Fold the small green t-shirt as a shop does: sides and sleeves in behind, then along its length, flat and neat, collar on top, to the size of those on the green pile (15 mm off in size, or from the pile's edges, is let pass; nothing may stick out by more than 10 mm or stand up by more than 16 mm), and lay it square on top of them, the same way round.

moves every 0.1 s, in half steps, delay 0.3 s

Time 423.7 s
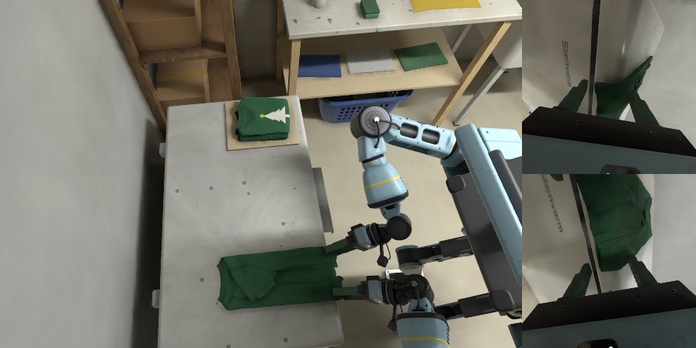C561 R546770332416550480451413488066e573711411 L549771300414550503450414502073e593726223

R500492500498500500496 L500490500500500500481
R504490500500500500497 L506488501
R506490501 L508488501500500502490e500486500
R506492499500500500497 L508490501500500502490
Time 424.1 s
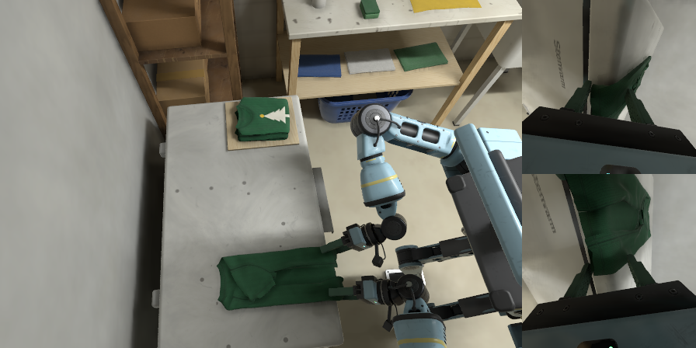C561 R543769331416550480451413488062e574711412 L546770299414551503449414502055e593725223

R506494501 L506492501500500500490
R506496501500500500497 L506492501500500498490
R506494501 L506492501500500500490
R508496501500500500497 L506496501500500500490
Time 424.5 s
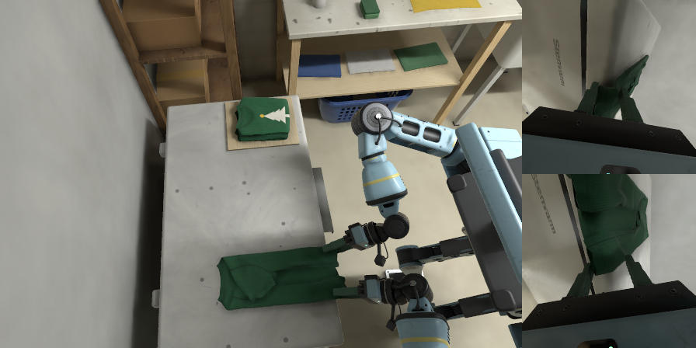C561 R544767332416550480451413488057e574709412 L547767300413550503450413502028e593723223

R506500501 L506500501500500500491
R504502500500500500497 L506502501
R504502500 L504504500500500500495
R502504500500500500497 L504504500
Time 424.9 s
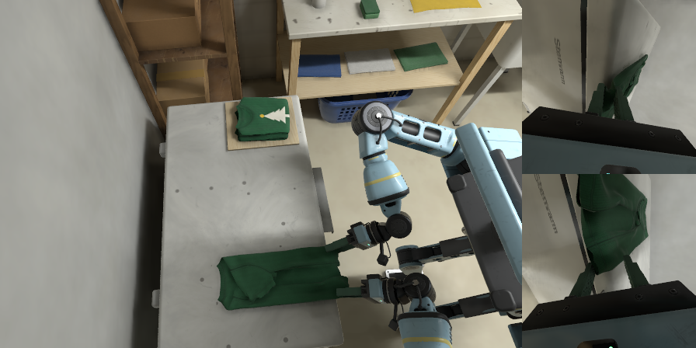C561 R545766332416550480451413488051e574709412 L548766300414550503450414502011e593722223

R502504500
R500502500500500500497
R500500500 L500502500
R500500500500500500497
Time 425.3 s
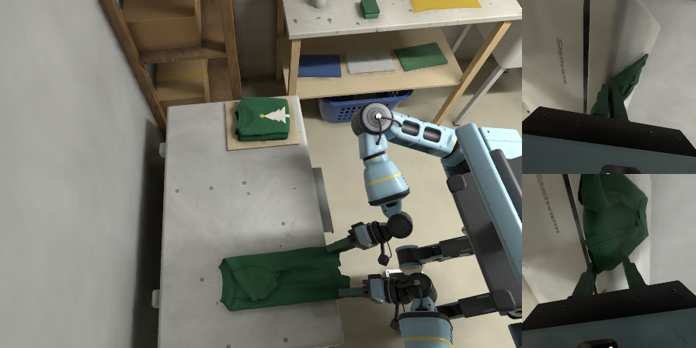C561 R546767332416550480451413488045e574709412 L549767300413550503450413502006e593723223

hold
R500500500500500500497
hold
R500500500500500500497
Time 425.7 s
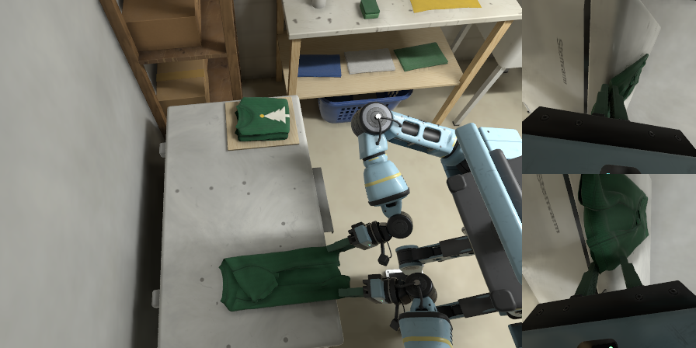C561 R546767332416550480451413488039e574709412 L549767300413550503450413502006e593723223

hold
R500500500500500500497
hold
R500500500500500500497
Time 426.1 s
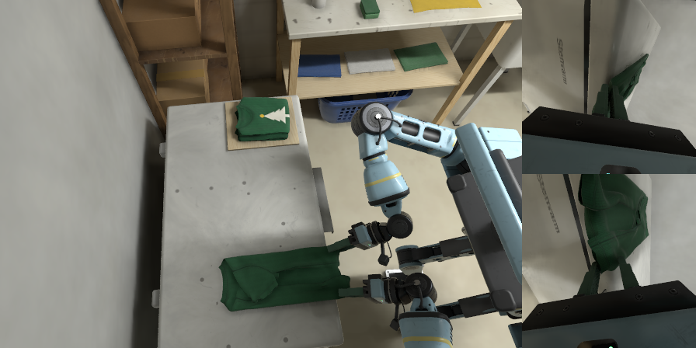C561 R546767332416550480451413488033e574709412 L549767300413550503450413502006e593723223

hold
R500500500500500500497
R500500500500500500519
R496502500
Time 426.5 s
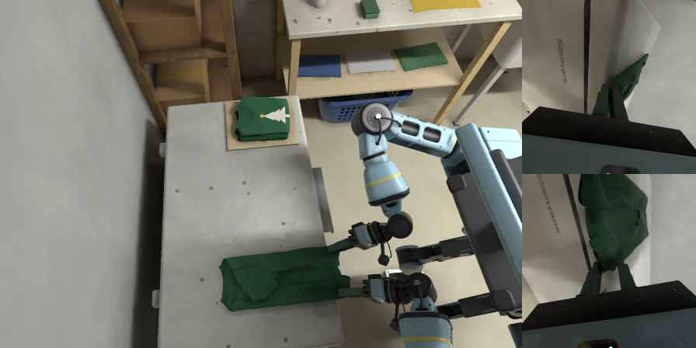C561 R546767332416550480451413488027e574709412 L549767300413550503450413502006e593723223

R492502499500500500523
R488504499
R488504499500500500497e500496498
R492500499
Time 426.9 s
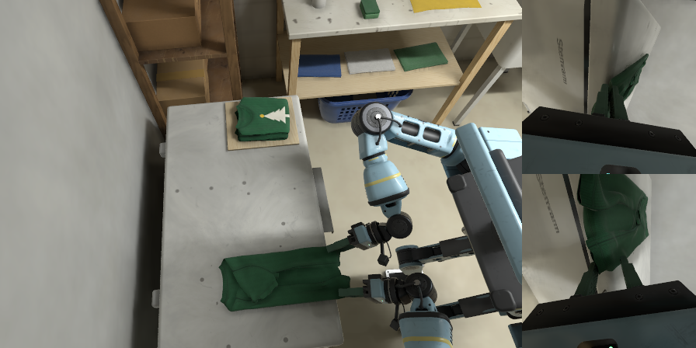C561 R546767332416550480451413488047e574709412 L549767300413550503450413502006e593723223

R498496500
R502496500500500500497
R504496500
R506496501500500500497
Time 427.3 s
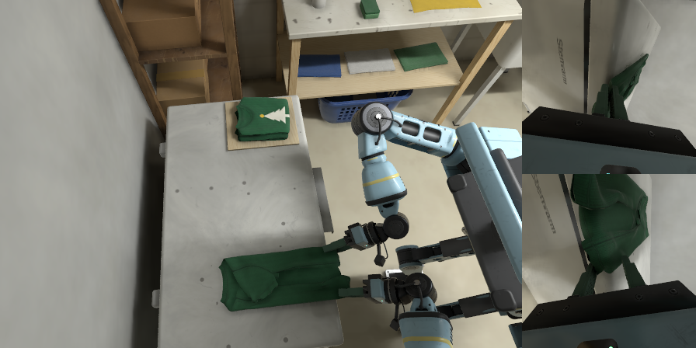C561 R544767331416550480452413488045e574709412 L549767300413550503450413502006e593723223

R506496501
R506496501500500500497
R506498501
R506502501500500500497
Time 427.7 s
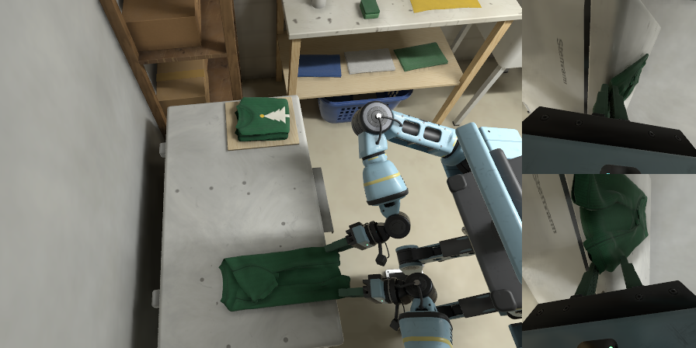C561 R545766332416550480451413488039e574709412 L549767300413550503450413502006e593723223

R504504500
R502504500500500500497
hold
R502502500500500500497
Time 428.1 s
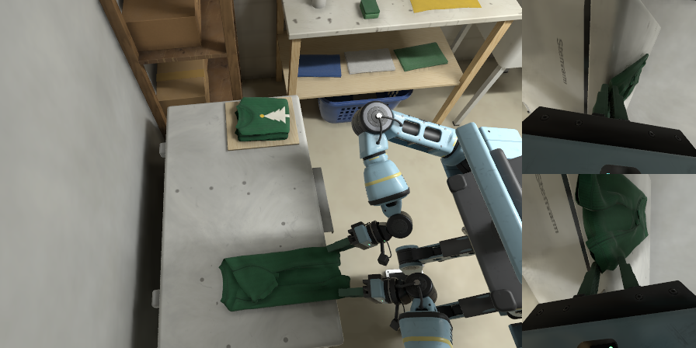C561 R546766332416550479451413488033e574708412 L549767300413550503450413502006e593723223

hold
R500500500500500500497
hold
R500500500500500500497
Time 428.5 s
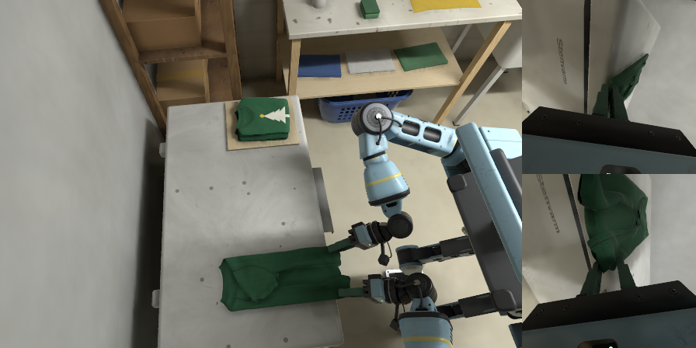C561 R546767332416550479452413488027e574709412 L549767300413550503450413502006e593723223

hold
R500500500500500500497
hold
R500500500500500500497
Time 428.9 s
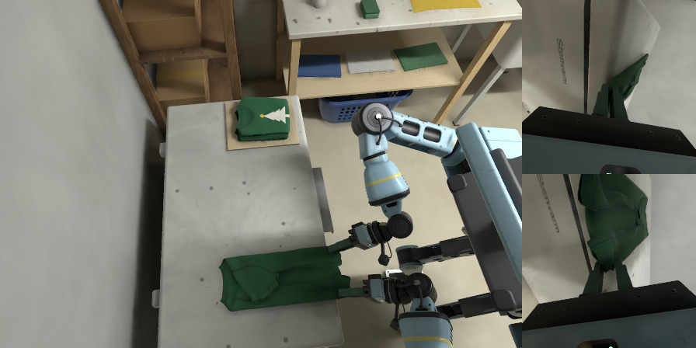C561 R546767332416550479452413488021e574709412 L549767300413550503450413502006e593723223

hold
R500500500500500500497
hold
R500500500500500500497
